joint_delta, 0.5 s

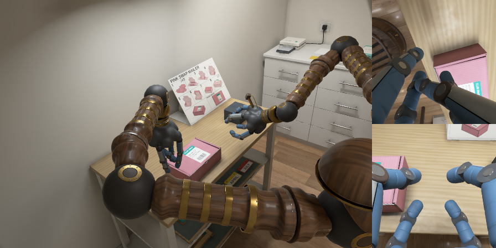R joints 59 100 -111 144 15 -75 -120, 662 -211 964, 87 3 -50, -33 -72 -62, 60, tips 0 -40 178, 40 0 179, 0 40 178, -40 0 179. L joints 45 102 -89 100 102 -89 -95, 691 199 1003, 0 -1 -100, 87 49 0, 0, tips 0 -28 160, 32 -5 189, -1 -34 190, -32 -3 189. Torso joints 218. Base. Camera 57 703 1683, 60 -59 -54, -74 -67 -10

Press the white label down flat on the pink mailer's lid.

R499499499499499499500501t500500500i500500500m500500500r500500500 L521503504505503496511500t500500499i500500500m500500500r500500500 T501 B500500500
